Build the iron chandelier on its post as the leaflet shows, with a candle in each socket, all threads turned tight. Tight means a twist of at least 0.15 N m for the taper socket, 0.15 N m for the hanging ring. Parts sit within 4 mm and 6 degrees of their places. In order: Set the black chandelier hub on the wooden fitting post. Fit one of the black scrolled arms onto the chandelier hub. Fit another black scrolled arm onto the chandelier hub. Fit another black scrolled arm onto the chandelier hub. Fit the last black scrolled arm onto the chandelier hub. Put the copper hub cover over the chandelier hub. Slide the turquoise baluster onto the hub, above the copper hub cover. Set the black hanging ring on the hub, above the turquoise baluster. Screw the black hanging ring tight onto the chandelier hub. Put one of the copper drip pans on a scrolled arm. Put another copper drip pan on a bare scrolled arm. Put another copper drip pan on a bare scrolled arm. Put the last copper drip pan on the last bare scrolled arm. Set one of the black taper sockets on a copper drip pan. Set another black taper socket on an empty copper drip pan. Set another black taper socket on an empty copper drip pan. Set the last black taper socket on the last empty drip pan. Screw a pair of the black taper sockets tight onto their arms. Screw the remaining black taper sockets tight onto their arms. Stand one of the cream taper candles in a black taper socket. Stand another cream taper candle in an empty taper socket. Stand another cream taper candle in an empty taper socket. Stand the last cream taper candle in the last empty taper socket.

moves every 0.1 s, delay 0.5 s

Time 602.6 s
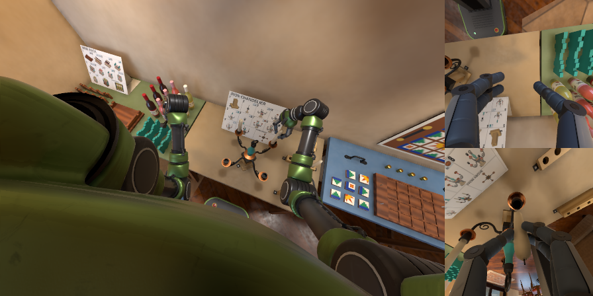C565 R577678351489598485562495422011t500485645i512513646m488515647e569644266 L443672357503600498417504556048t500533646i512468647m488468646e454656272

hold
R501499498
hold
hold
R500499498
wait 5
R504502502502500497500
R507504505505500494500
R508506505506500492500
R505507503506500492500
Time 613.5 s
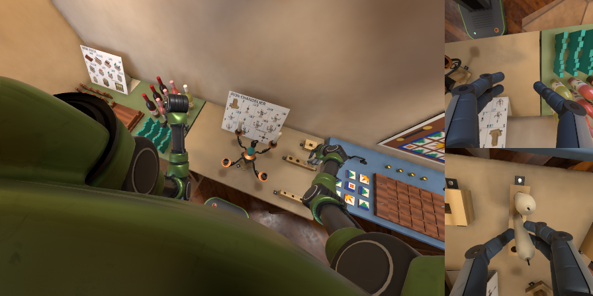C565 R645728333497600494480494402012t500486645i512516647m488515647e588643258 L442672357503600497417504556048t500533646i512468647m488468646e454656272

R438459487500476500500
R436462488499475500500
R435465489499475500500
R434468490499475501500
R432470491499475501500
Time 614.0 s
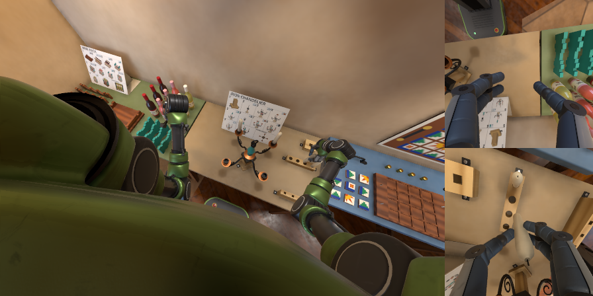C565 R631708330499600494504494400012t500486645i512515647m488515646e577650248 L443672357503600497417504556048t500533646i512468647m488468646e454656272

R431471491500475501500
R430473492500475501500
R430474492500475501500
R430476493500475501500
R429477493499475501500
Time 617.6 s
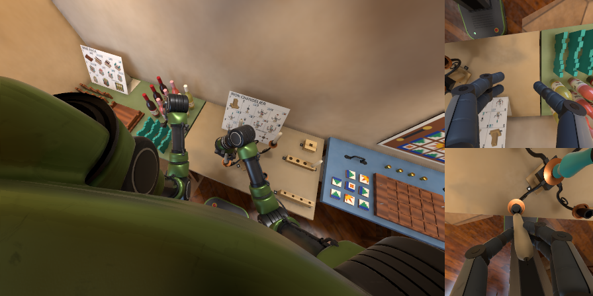C565 R505678319507600498597493479012t500485646i512515647m488515646e549654242 L443672357503600497417504556048t500533646i512468647m488468646e454656272

R501514498
R501513498
R501509498
hold
R500502499
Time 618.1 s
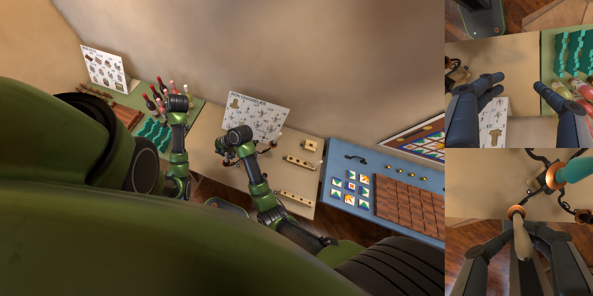C565 R505684322509600498597491479012t500485646i512515647m488515646e548653242 L443672357503600497417504556048t500533646i512468647m488468646e454656272

R500500499
hold
hold
Rt500505499i500495499m500496499
Rt500500499i500499500m500499500
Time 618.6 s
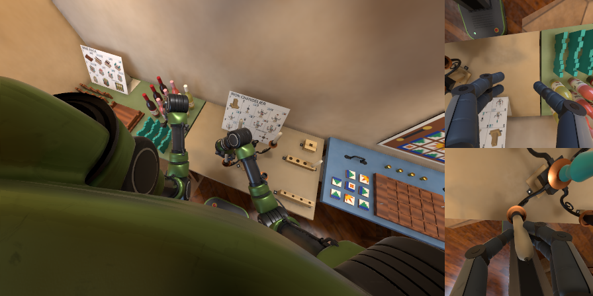C565 R505688322509600498597491479012t500485646i512515647m488515646e549654241 L443672357503600497417504556048t500533646i512468647m488468646e454656272

Rt500499500i500502500m500502500
Rt500497500i500503500m500503500
Rt500497500i500504500m500504500
Rt500491500i500508500m500508500
Rt500490500i500509499m500509500
Ri500506499m500507500
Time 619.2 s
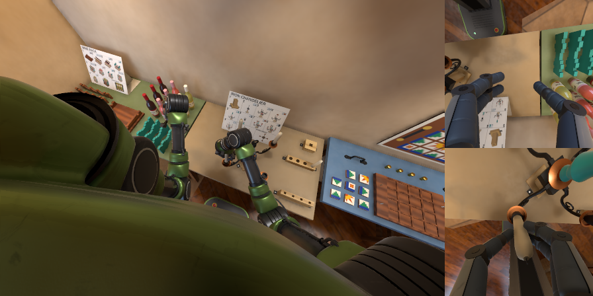C565 R505688322509600498597491479015t500484646i512516648m488516647e549654241 L443672357503600497417504556048t500533646i512468647m488468646e454656272

hold
hold
R501493499
R501482499
R500471499
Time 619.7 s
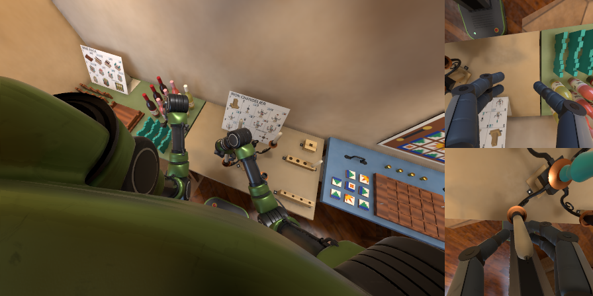C565 R505688322509600498597491479034t500474646i512525647m488525647e549654241 L443672357503600497417504556048t500533646i512468647m488468646e454656272

R500464498
R502459498500501500500
R506455498500505500500
R520457498500510500500
R538462498500517500500
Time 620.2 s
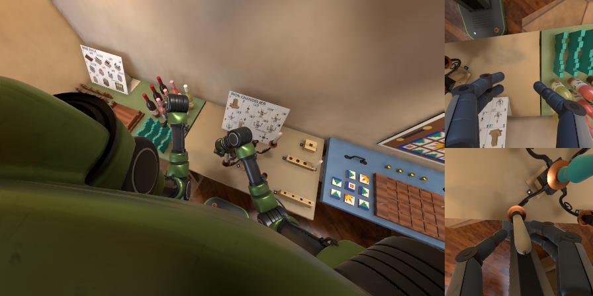C565 R505684322509600498597491479036t500472646i512526647m488526647e548653243 L443672357503600497417504556048t500533646i512468647m488468646e454656272

R555472498500522501500
R566484498500526501500
R572496498500527500500
R573504498500527500500
R572510499500526500500
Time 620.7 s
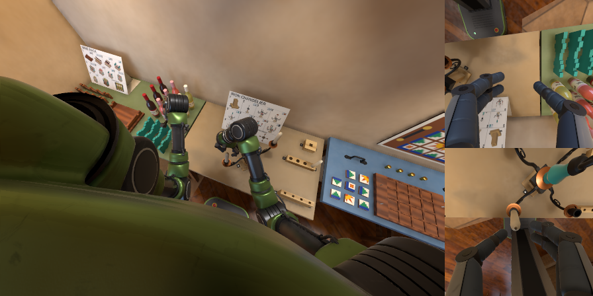C565 R511667322509600498595491470036t500472646i512526647m488526647e548652246 L443672357503600497417504556048t500533646i512468647m488468646e455656272

R572514499500526499500
R571518500500526499500
R570520500500526499500
R570522500500526499500
R570524500500526499500
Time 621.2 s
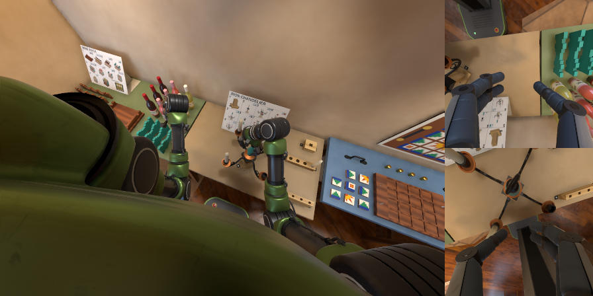C565 R538664322505600495578493437036t500472646i512526647m488526647e555654241 L443672357503600497417504556048t500533646i512468647m488468646e454656272

R569525501501525499500
R569527501501525499500
R568528502501524499500
R568529502501524499500
R567529503501523499500
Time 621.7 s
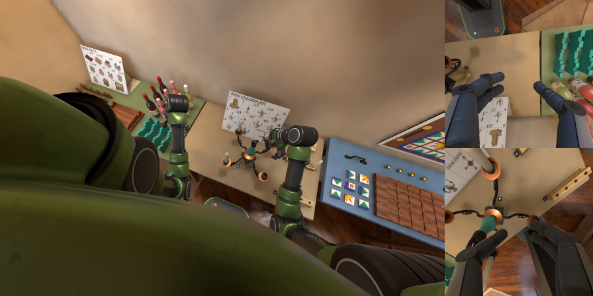C565 R567672322503600493550492413036t500472646i512526647m488526647e559655236 L443672357503600497417504556048t500533646i512468647m488468646e454656272

R567530503501523499500
R567531503500522499500
R567532503500521499500
R566532504501520499500
R566532504501518499500
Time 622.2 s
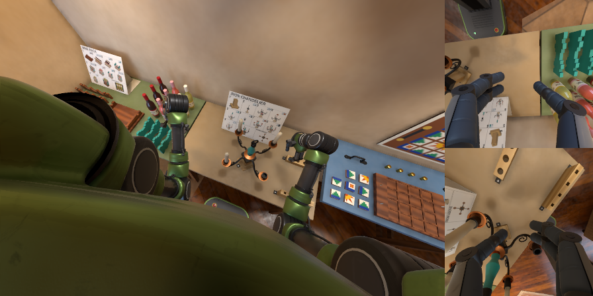C565 R595684324500600493517493402036t500472646i512526647m488526647e562655236 L443672357503600498417504556048t500533646i512468647m488468646e454656272

R565533504501517499500
R565533505500516498500
R564533505500515498500
R563532506501513498500
R558529506501511499500
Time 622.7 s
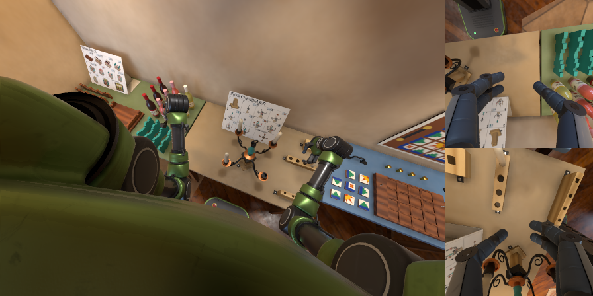C565 R622697325498600493488493401036t500472646i512526647m488526647e570653242 L443672357503600498417504556048t500533646i512468647m488468646e454656272

R549524505501508499500
R536517503500506499500
hold
R508503501
R501500500
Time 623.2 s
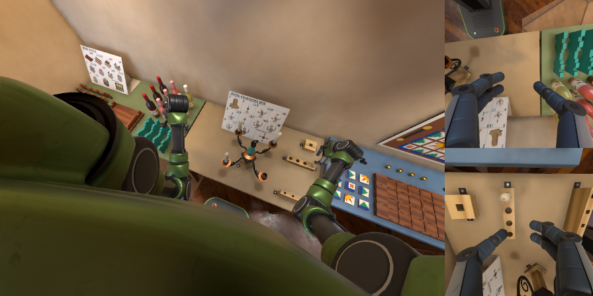C565 R648710328497600494468493406036t500472646i512526647m488526647e584647252 L443672357503600498417504556048t500533646i512468647m488468646e454656272

hold
hold
hold
hold
R499500500
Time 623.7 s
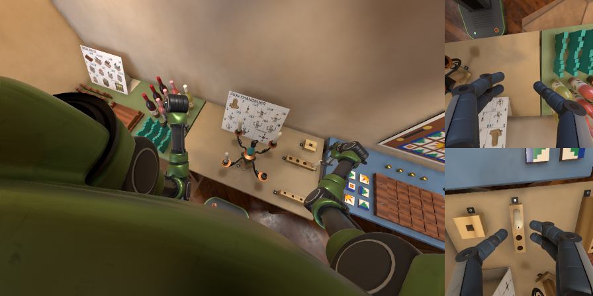C565 R657715329497600494462493408036t500472646i512526647m488526647e590642256 L442672357503600498417504556048t500533646i512468647m488468646e454656272

hold
hold
hold
hold
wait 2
R499509499501500500500
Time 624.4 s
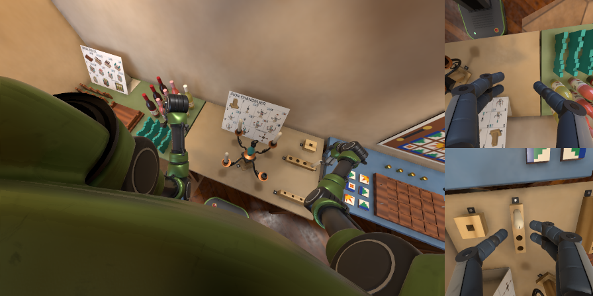C565 R657715329498600494463493407036t500472646i512526647m488526647e590642256 L443672357503600498417504556048t500533646i512468647m488468646e454656272

R499519498501500501500
R499526498
R500528499501500501500
R500528499
R499528499
R499526499
R499523499
R499516498
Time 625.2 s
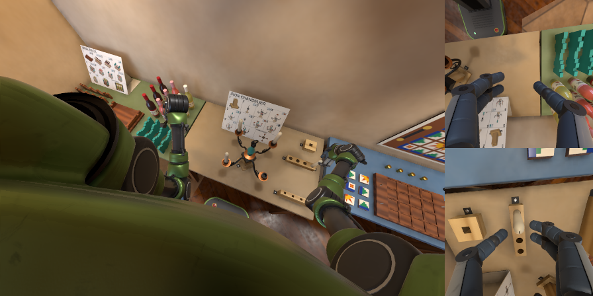C565 R657722329496600494463494407036t500472646i512526647m488526647e592641258 L443672357503600498417504556048t500533646i512468647m488468646e454656272

hold
hold
hold
hold
Rt500505500i500496500m500495500
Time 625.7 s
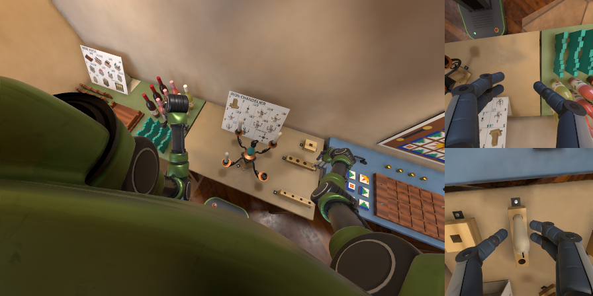C565 R657733329496600495463494407036t500472646i512526647m488526647e596637262 L442672357503600498417504556048t500533646i512468647m488468646e454656272

Rt500506500i500495500m500494500
Rt500506500i500495500
Rt500506500i500495500m500494500
Rt500506500i500495500m500494500
Rt500506500i500495500m500494500
Rt500506500i500495500m500494500
Rt500506500i500495500m500494500
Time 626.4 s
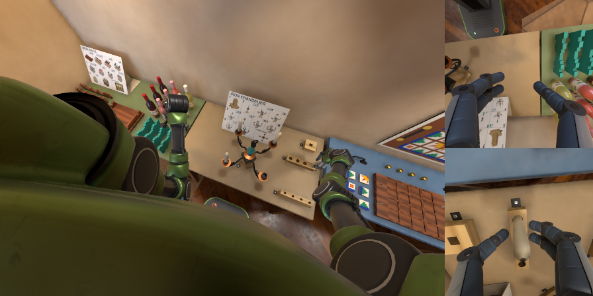C565 R657734329496600495463494407028t500477646i512523647m488522647e597637262 L443672357503600498417504556048t500533646i512468647m488468646e454656272

Rt500502499i500499499m500498499
Rt500506497i500496498m500495498
Rt500511495i500492497m500492496
Rt500515494i500490497m500489496
hold
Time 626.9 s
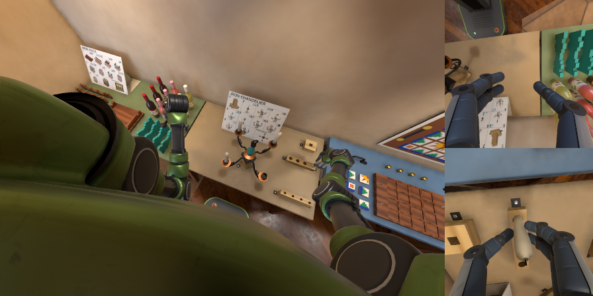C565 R657734329496600495463494407015t500484646i512517647m488516647e597637262 L443672357503600498417504556048t500533646i512468647m488468646e454656272

Rt500513494
R499497500t500512495i500490496m500489496
R499487500
R499475500
R495462498500497500500
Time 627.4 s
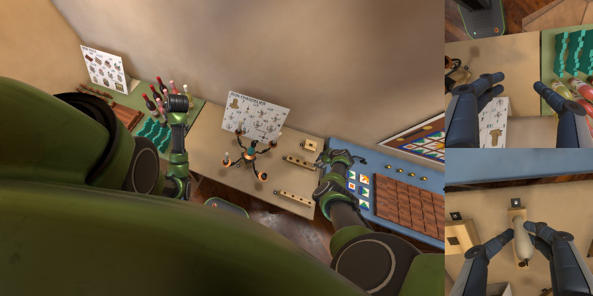C565 R657734329496600495463494407012t500486645i512516646m488515647e597637262 L442672357503600498417504556048t500533646i512468647m488468646e454656272

R489453496500494500500
R476448492500490500500
R462447489500486500500
R450451486500483500500
R443455484500481500500
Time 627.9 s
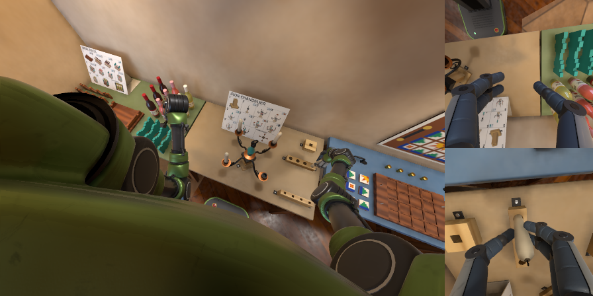C565 R657729329496600495463494407012t500486645i512516646m488515647e593640259 L442672357503600497417504556048t500533646i512468647m488468646e454656272

R439459482499480500500
R436462481499480500500
R435465481499479500500
R434468480499479501500
R434469480499479501500
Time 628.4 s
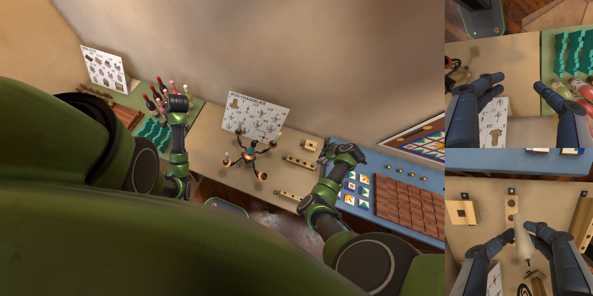C565 R644709326498600495479495402012t500486645i512516646m488515647e580649248 L442672357503600497417504556048t500533646i512468647m488468646e454656272

R433471480500479501500
R433473479500479501500
R432474479500480501500
R432475479499480501500
R431477479499481500500
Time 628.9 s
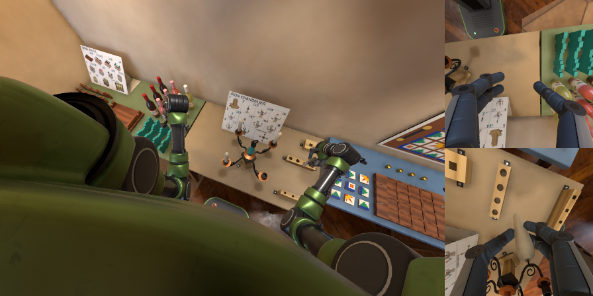C565 R619694318501600494507494400012t500486645i512516646m488515647e566654236 L443672357503600497417504556048t500533646i512468647m488468646e454656272

R431479478500481501500
R430481478500482501500
R431484477500483501500
R434488478500485501500
R445495480500488501500
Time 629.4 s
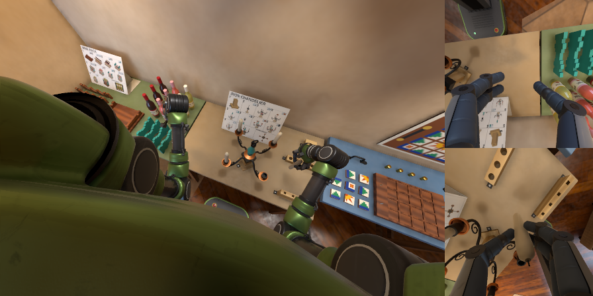C565 R592683311503600495535494407012t500486645i512516646m488515647e557656224 L443672357503600497417504556048t500533646i512468647m488468646e454656272

R458501484500491501500
R475504490
R487503495499497501500
hold
hold
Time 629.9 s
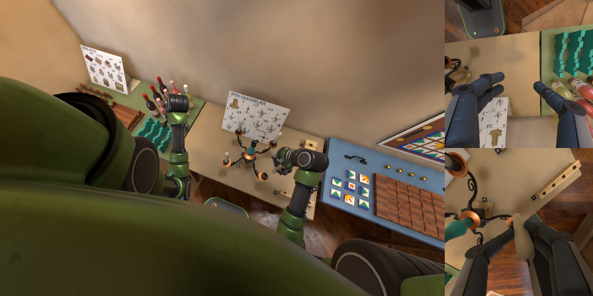C565 R564676302504600496556494417012t500486645i512516646m488515647e554655212 L443672357503600497417504556048t500533646i512468647m488468646e454656272

hold
hold
hold
hold
R501500498
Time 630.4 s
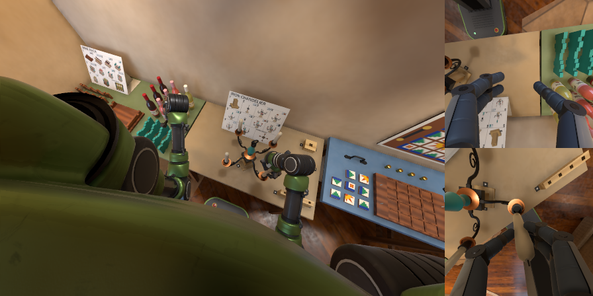C565 R556677299504600495561494421012t500486645i512516646m488515647e554655209 L443672357503600497417504556048t500533646i512468647m488468646e454656272

hold
hold
hold
hold
hold
hold
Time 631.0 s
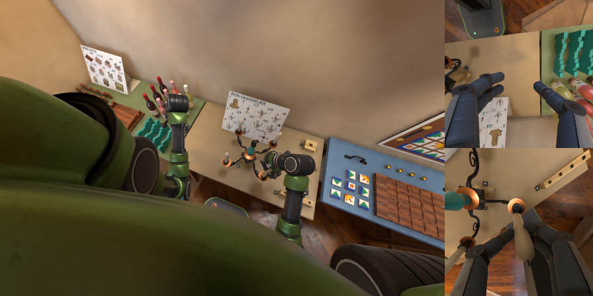C565 R556677299504600495561494421012t500486645i512516646m488515647e554655209 L443672357503600497417504556048t500533646i512468647m488468646e454656272

R504504504499500499500
R509509508497500499500
R509513508497500499500
R506514505497500499500t500511496i500489496m500488495
R502513502
R501512499
R500511499
R500512498
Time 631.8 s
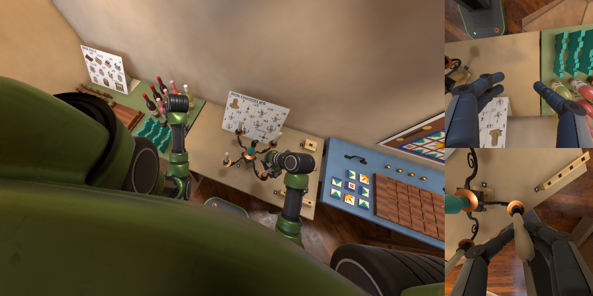C565 R558680301504600493561491421012t500486645i512516646m488515647e555655212 L443672357503600498417504556048t500533646i512468647m488468646e454656273

R500512499
R500511499
R500508499
hold
hold
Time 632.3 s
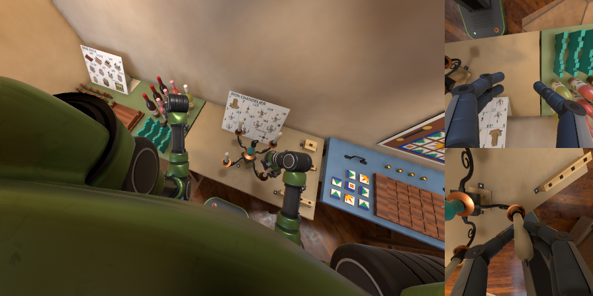C565 R558685301505599491561490422012t500486645i512516646m488514646e554655212 L443672357503600498417504556048t500533646i512468647m488468646e454656272

hold
hold
Rt500506498i500495498m500494498
Rt500500501i500499500m500499500
Rt500498500i500502500m500502500
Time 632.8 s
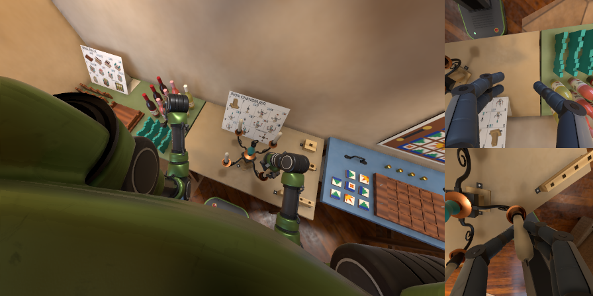C565 R558688301505599491561490422012t500486645i512516646m488514646e554655210 L443672357503600498417504556048t500533646i512468647m488468646e454656272

Rt500498500i500503500m500503500
Rt500497499i500504500m500504500
Rt500491500i500508500m500508500
Rt500484500i500516500m500516500
Rt500486500i500512500m500513500
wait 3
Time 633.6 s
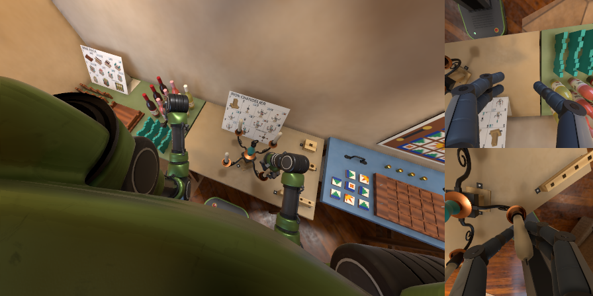C565 R558688301505599491561490422019t500482646i512519647m488518647e554655210 L443672357503600497417504556048t500533646i512468647m488468646e454656272

hold
R500493499
R500482499
R500471499
R500464499
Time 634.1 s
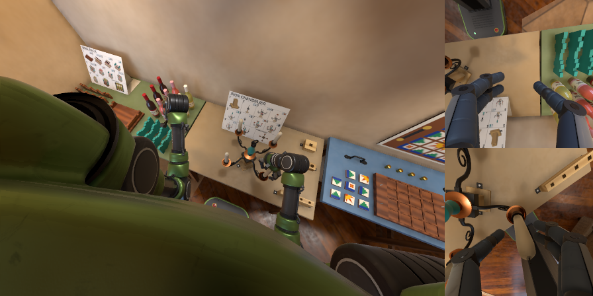C565 R558688301505599491561490422048t500467646i512532647m488532647e554655210 L443672357503600497417504556048t500533646i512468647m488468646e454656272

R501460501
R503459506
R510466519499501501500
R520480536498503502500
R529499548495508508500
R535517551490516517500
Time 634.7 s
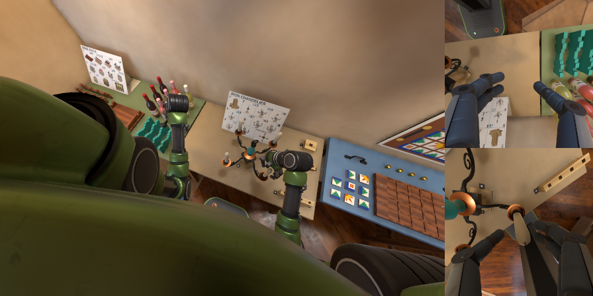C565 R558679301505599491561490422048t500467646i512532647m488532647e555656215 L443672357503600498417504556048t500533646i512468647m488468646e454656272

R533533537487523525500
R525545514487528531500
R513549488489528532500
R501548466492526529500
R492541455495521524500
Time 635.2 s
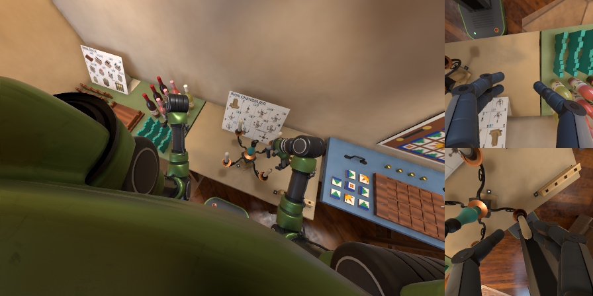C565 R565671314500599488558490419048t500467646i512532647m488532647e559655235 L443672357503600498417504556048t500533646i512468647m488468646e454656273

R486534452497516518500
R486525462498510512500
R491515477499506506500
hold
hold
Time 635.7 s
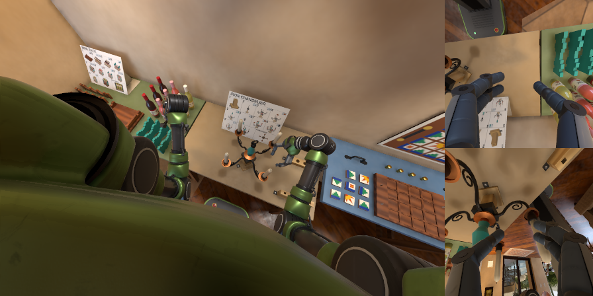C565 R570688314454586480529493405048t500467646i512532647m488532647e560655231 L442672357503600497417504556048t500533646i512468647m488468646e454656271

hold
hold
hold
R499499498
hold
